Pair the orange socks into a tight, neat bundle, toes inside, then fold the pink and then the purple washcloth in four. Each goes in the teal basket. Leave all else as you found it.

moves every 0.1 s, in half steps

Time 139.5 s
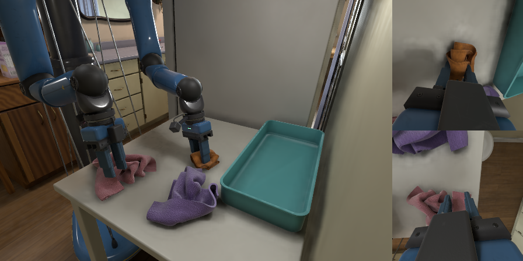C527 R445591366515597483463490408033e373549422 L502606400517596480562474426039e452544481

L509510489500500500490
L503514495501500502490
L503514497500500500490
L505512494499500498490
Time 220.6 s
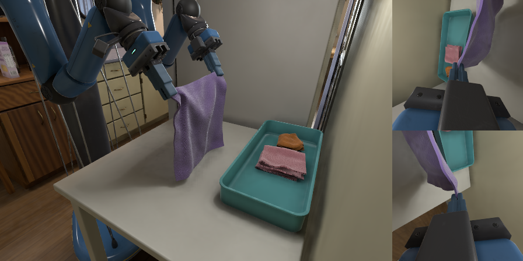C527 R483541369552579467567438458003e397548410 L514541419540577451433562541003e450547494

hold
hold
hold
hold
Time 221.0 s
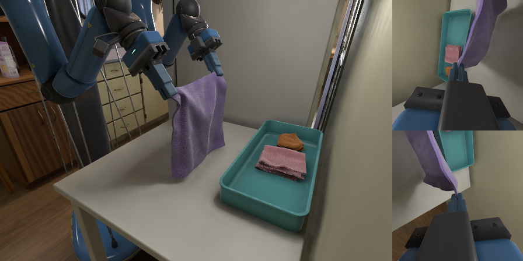C527 R483541369553579467567438458003e397548410 L514541419540577451433562541003e450547494

hold
hold
hold
hold
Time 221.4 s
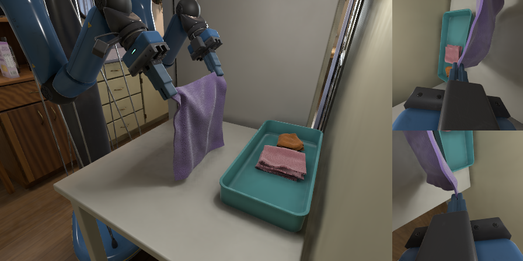C527 R483541369552579467567438458003e397548410 L514541419540577451433562541003e450547494

hold
hold
hold
hold
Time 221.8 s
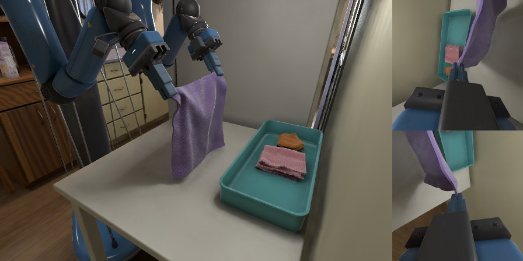C527 R483541369552579467567438458003e397548410 L514541419540577451433562541003e450547494

hold
hold
hold
hold
R498500501501500502500 L498500501
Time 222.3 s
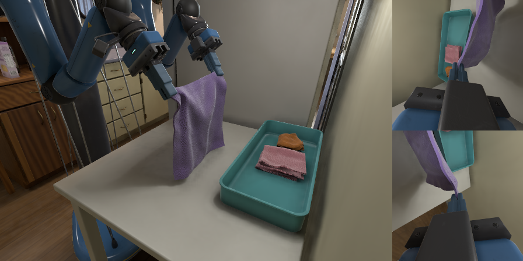C527 R483541369552579467567438458003e397548410 L514541419540577451433562541003e450547494

R491508505503500503500 L491506505503502503500
R481518512504500507500 L481516514504502507500
R463534522506500513500 L466534525507500510500
R449550531509500516500 L452550534511500515500
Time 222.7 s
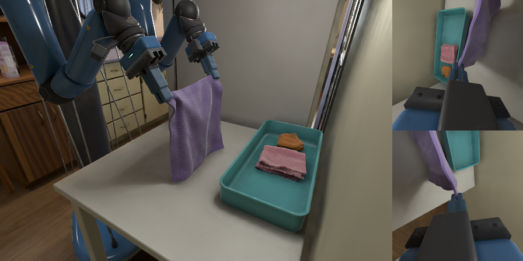C527 R479545371548582470570443457002e394549412 L510545422537580453430557543003e447548496

R442562535512500519500 L445562538512500519500
R440570537515498521500 L440572537513500521500
R440574537515498522500 L440574536513500523500
R440574536513500521500 L440574536513500523500
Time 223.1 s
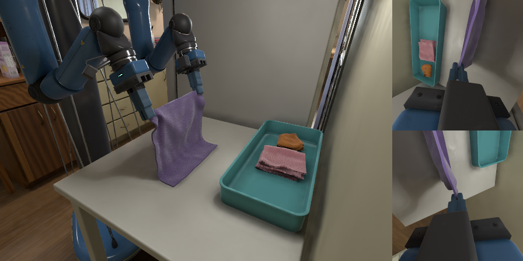C527 R466560379535591479578459452002e382550416 L497560430524589461423542548003e439550505

R440568537510500520500 L440568537512502519500
R437562539510500518500 L437562541512502517500
R433558542512500517500 L433556542510500518500
R430556543511500515500 L430556543509500516500
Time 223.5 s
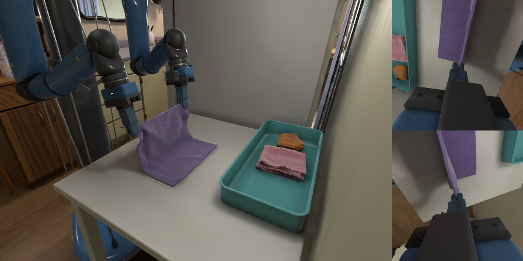C527 R452575388523596486582473449002e369549421 L484574439511594469418527551003e431549515

R432552542509500516500 L432554542509500514500
R439548538509500514500 L439548538509500514500
R454536527507500510500 L454536527508500512500
R474522517504500507500 L472522517
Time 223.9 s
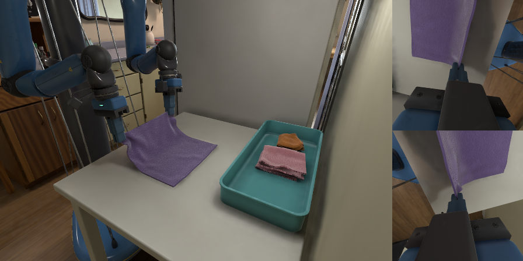C527 R439585396513599492584484448002e357547424 L471585447502597474416516552003e425548525

R490510507 L488510508501500504500
hold
hold
hold
